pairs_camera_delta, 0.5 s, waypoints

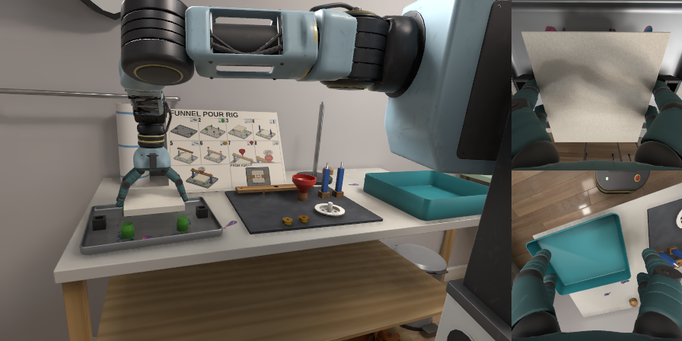R 569 -142 839, -5 96 26, -100 -5 -4, 112, tips 19 -66 131, 19 66 131, -19 66 131, -19 -66 131. L -255 71 725, -6 96 26, 92 -5 38, 112, tips 18 74 126, 19 -75 125, -19 -75 125, -19 74 125. Base. Camera 338, 6 -96 -26

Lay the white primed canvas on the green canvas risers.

R: rotation rx=+0.0 ry=+0.0 rz=+0.1 | L: position x=+0 y=+21 z=+6 thumb thumb_x=+0 thumb_y=-3 thumb_z=+2 index index_x=+0 index_y=+7 index_z=+3 middle middle_x=+0 middle_y=+7 middle_z=+3 ring ring_x=+0 ring_y=-9 ring_z=+4 | base forward=+0 left=+0 turn_left=+0.0
